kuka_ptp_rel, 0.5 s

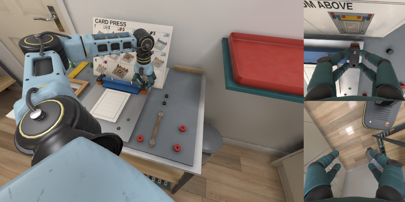R joints 139 91 -129 133 97 -98 -54, 335 -324 153, 0 0 -100, -13 99 0, 70, tips 19 -43 131, 19 43 131, -19 43 131, -19 -43 131. L joints 99 85 -105 102 -91 84 -40, 417 444 71, -2 1 -100, 53 -84 -2, 19, tips 18 18 130, 19 -17 130, -19 -19 130, -19 16 129. Torso joints 639. Base. Head 47 50. Camera 104 56 534, 44 47 -77, 73 -68 0

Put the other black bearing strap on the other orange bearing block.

R: GRIP(69.9)
L: PTP_REL {A1 -0.74, A2 -0.09, A3 -0.21, A4 -0.05, A5 -0.25, A6 -0.92, A7 0.08}
L: GRIP(3.7)
